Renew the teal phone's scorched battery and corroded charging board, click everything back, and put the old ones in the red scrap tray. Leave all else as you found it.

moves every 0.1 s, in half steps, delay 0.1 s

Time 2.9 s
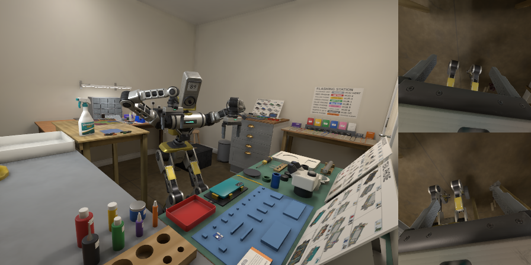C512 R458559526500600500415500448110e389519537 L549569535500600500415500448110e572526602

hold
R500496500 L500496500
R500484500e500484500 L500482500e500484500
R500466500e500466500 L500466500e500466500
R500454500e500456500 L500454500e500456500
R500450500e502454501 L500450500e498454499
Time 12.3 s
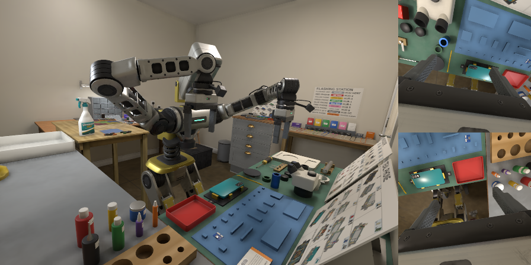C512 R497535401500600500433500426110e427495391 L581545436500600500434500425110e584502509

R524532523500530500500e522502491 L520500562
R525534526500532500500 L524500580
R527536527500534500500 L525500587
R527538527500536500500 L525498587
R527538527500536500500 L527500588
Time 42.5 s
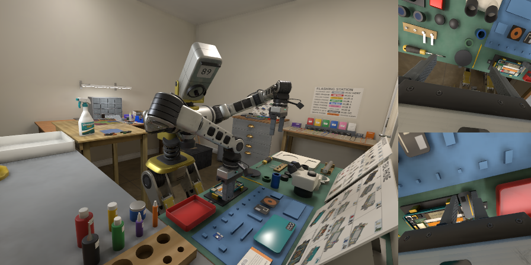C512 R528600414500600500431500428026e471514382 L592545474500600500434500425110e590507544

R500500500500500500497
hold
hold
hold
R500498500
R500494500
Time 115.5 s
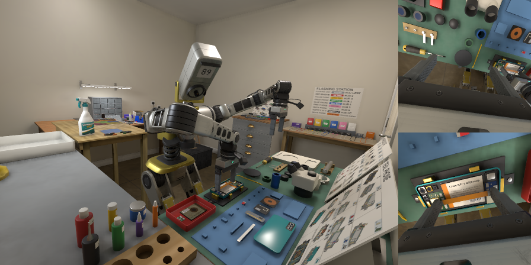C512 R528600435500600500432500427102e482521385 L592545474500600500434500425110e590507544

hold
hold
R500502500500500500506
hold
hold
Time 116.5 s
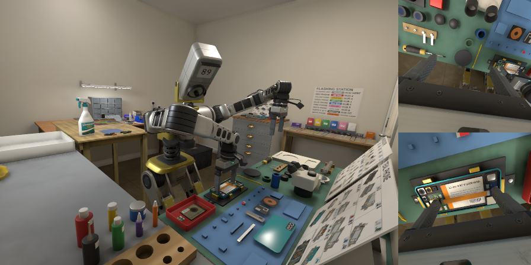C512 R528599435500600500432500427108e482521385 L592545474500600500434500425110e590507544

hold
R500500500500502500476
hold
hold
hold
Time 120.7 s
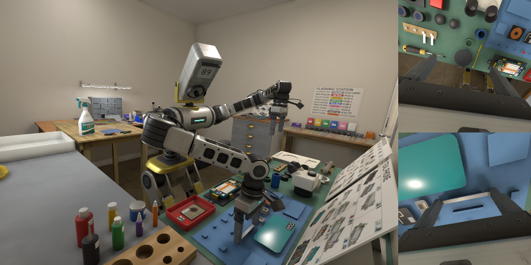C512 R537605374500600500431500427102e467530378 L592545474500600500434500425110e590507544

hold
R500498500
R500494500
R500490500
R500488500
R500492500
hold
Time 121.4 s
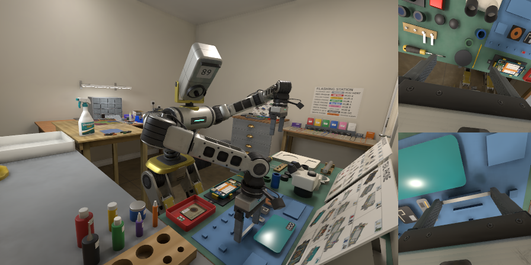C512 R537603374500600500431500427102e467529378 L592545474500600500434500425110e590507544

hold
R499482524e497482501
R496466552e495470502
R493468580
R489482596
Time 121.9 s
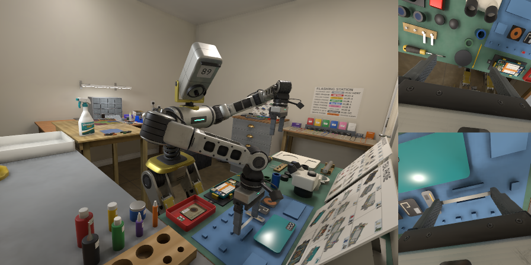C512 R536598381500600500431500427102e466524378 L592545474500600500434500425110e590507544

R489490605
R490496607
R490500607
R488502606
R488500606e539488516
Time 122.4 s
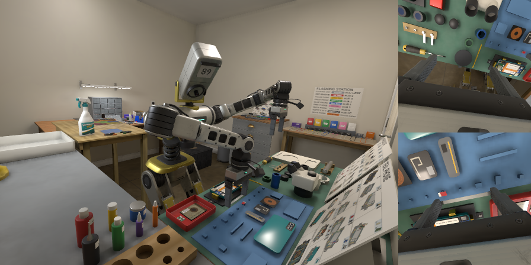C512 R533596410500600499431500427102e472522380 L592545474500600500434500425110e590507544

R490502603e549484523
R492510586e547494522
R493518562
R497512532
hold
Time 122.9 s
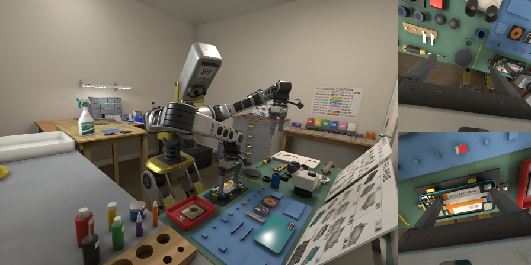C512 R531599432500600499431499427102e482520385 L592545474500600500434500425110e590507544

R500500500
hold
R500502500
R500506500
R500510500
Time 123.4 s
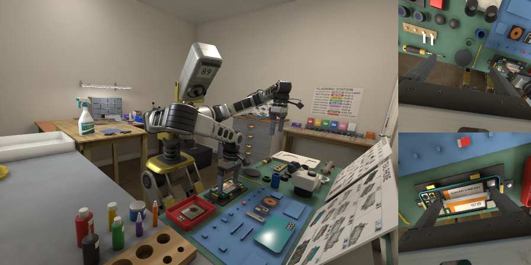C512 R531599433500600500431500427102e482521385 L592545474500600500434500425110e590507544

hold
hold
hold
R500500500500500500506
hold
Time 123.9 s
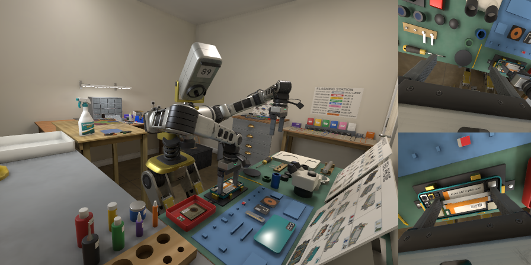C512 R531600433500600500431500427102e483521385 L592545474500600500434500425110e590507544

hold
hold
R500498500
R500494500
R500492500
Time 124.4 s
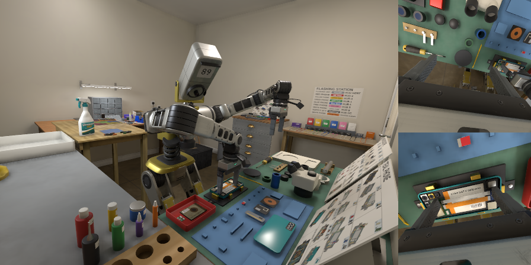C512 R531600433500600500431500427108e482521385 L592545474500600500434500425110e590507544

hold
hold
R500500500500500500476
hold
hold
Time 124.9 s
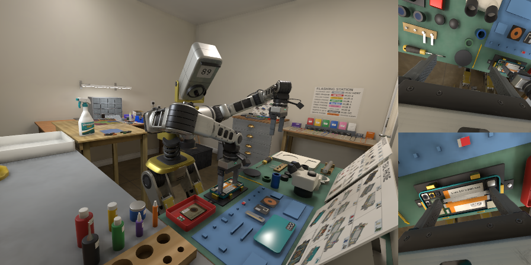C512 R531599433500600500431500427084e482521385 L592545474500600500434500425110e590507544

hold
hold
R500506500
R500512500
R500516500
R500516500
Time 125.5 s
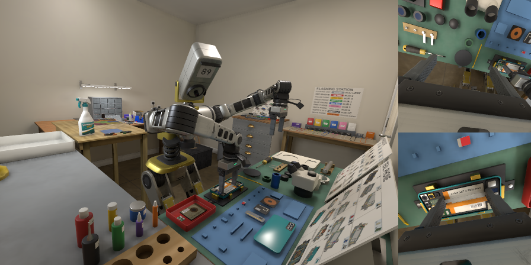C512 R531600433500600500431500427084e482521385 L592545474500600500434500425110e590507544

hold
hold
R500506500
R503496495
R517484475
R533476454500500500460
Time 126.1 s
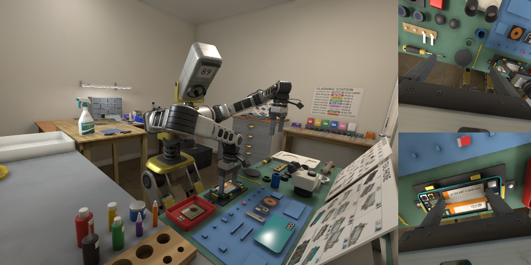C512 R531600432500600500431500427084e482521385 L592545474500600500434500425110e590507544

R545486433500500500460
R553504424500500500462
R544526435
R530538455
R515528479e508512502
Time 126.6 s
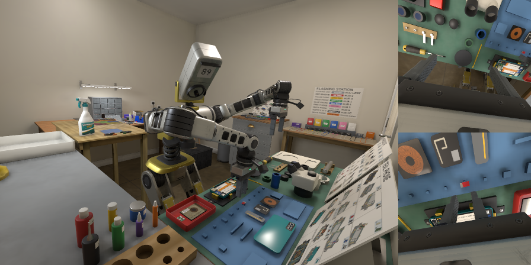C512 R543600415499600500431500427028e482526384 L592545474500600500434500425110e590507544

R505510494e504498502
hold
hold
R500508500
R499516502500500500497
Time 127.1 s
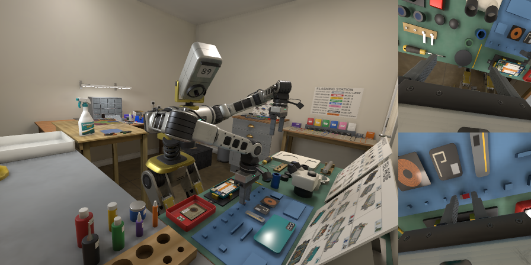C512 R544603413500600500431500427028e482526384 L592545474500600500434500425110e590507544

hold
R500504500
R500500500500500500497
hold
R500500500500500500497
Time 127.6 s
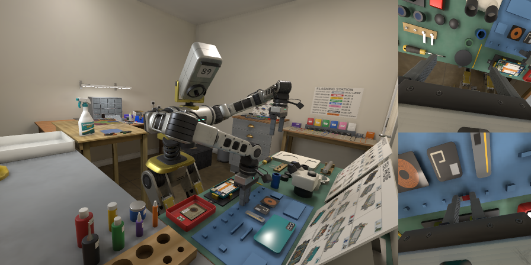C512 R544605413500600500431500427022e483526384 L592545474500600500434500425110e590507544

hold
R500500500500500500497
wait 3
R500498500
R500494500
R500490500
R500488500
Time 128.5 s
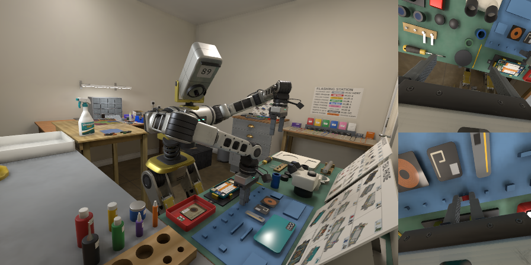C512 R544604413500600500431500427020e482526384 L592545474500600500434500425110e590507544

R500492500
hold
hold
R492482520
R483466545
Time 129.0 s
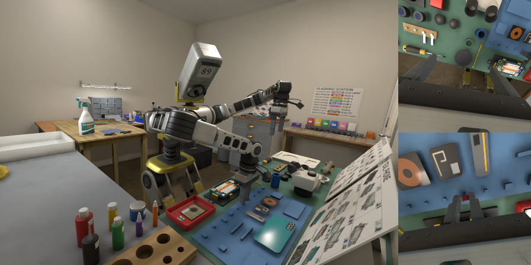C512 R544603414500600500431500427020e482525384 L592545474500600500434500425110e590507544

R475466570
R468480589
R464490596500498500500e528480521
R465498595
R470510577
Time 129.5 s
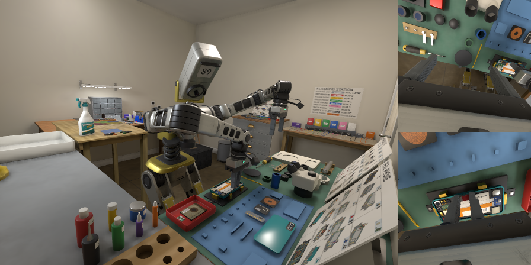C512 R536596435500600499432500427020e488519389 L592545474500600500434500425110e590507544

R478518556
R489514530
hold
hold
hold
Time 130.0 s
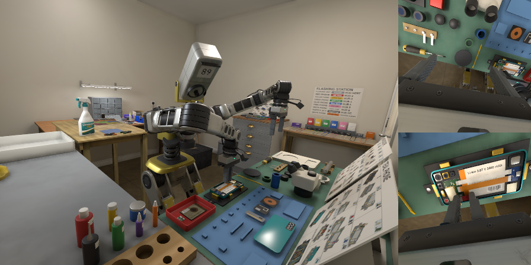C512 R532599446500600500432500427020e492520391 L592545474500600500434500425110e590507544

R500500500
hold
R500506500
R500510500500498500500
hold
R500502500
hold
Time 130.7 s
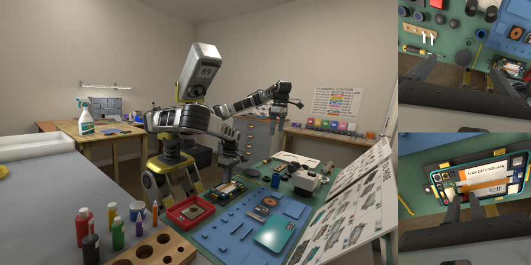C512 R532600446500600500433500426020e492521391 L592545474500600500434500425110e590507544

hold
R500502500500500500506
hold
hold
hold
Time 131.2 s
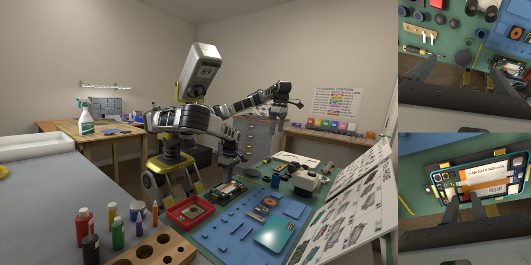C512 R532600446500600500433500426026e492521391 L592545474500600500434500425110e590507544

R500498500
R500494500500502500500
R500492500
R500496500500502500500
hold
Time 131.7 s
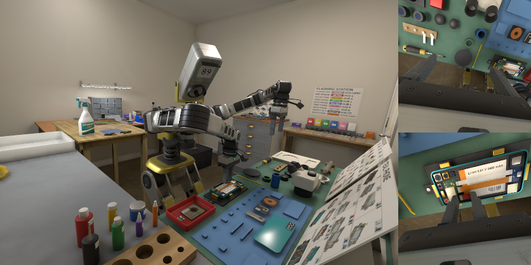C512 R532599446500600500432500427026e492520391 L592545474500600500434500425110e590507544

R500500500
R500500500500500500481
hold
hold
hold
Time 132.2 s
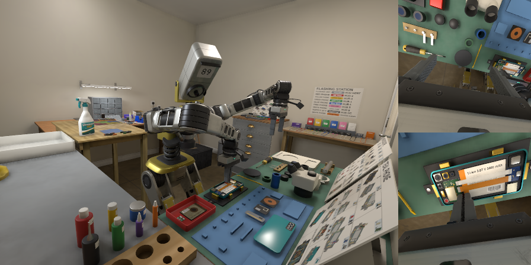C512 R532599446500600500431500427003e492520391 L592545474500600500434500425110e590507544

hold
R500506500
R500512500
R500514500
R500516500
hold
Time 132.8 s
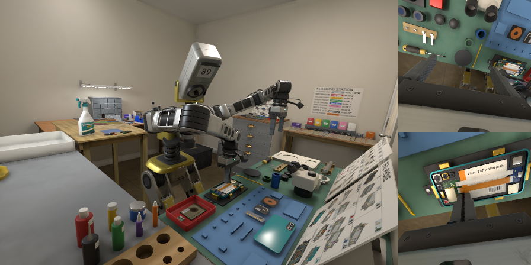C512 R532600446500600500431500427003e492521391 L592545474500600500434500425110e590507544

R500514500
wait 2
R500506500
R502496496
R512486481
R526476462500500500540
R539480441500500500540
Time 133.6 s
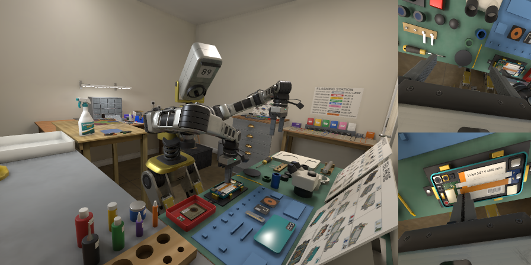C512 R534598443500600500432500427003e490520390 L592545474500600500434500425110e590507544

R546490427500500500540e483500489
R551498423500500500516e488504492
R551500423e494506495
R551500423
R551502423
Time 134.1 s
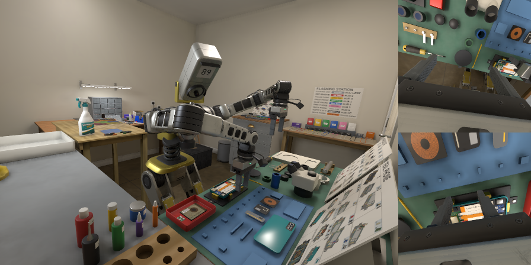C512 R547596423500600500431500427052e487522388 L592545474500600500434500425110e590507544

R549508426
R545514433
R533528449
R522536466
R511524483
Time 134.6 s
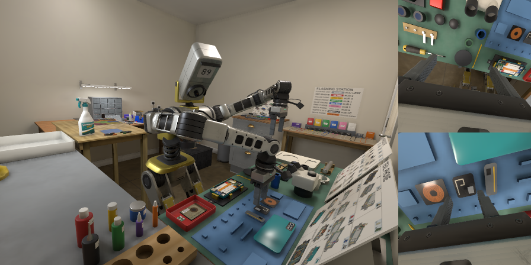C512 R558601406499600500431500427052e491528389 L592545474500600500434500425110e590507544

R505508496
hold
hold
R499508502
R500516500500500500497
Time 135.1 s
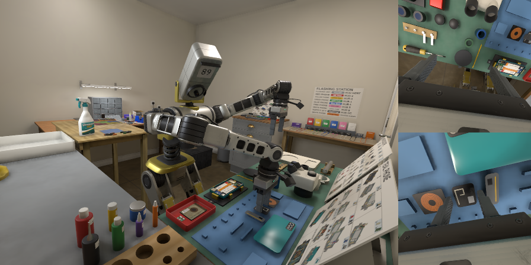C512 R559603404500600500431500427052e491529389 L592545474500600500434500425110e590507544

R500514500
R500504500500500500497
hold
R500500500500500500497
hold
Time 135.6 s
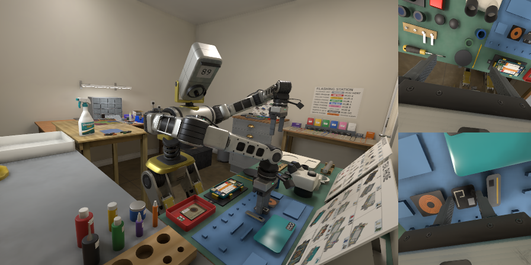C512 R559605404500600500432500427045e492530389 L592545474500600500434500425110e590507544

hold
R500498500
R500494500
R500490500
R498488499
R500492500
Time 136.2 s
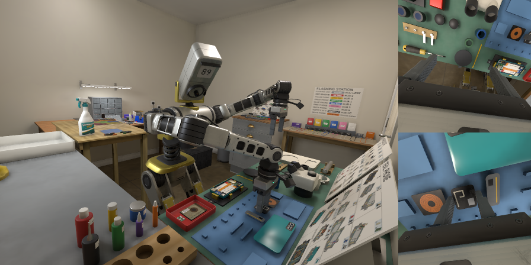C512 R559603404500600500432500427045e491529389 L592545474500600500434500425110e590507544

R500496500
hold
hold
R491482522
R478464547
R468466571
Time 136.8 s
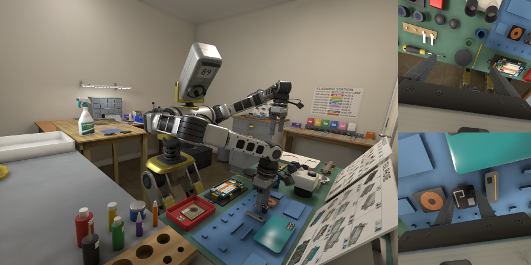C512 R558600408500600500432500427045e490526388 L592545474500600500434500425110e590507544

R460480587e496470503
R456492594
R455498596
R454500598
R456500594
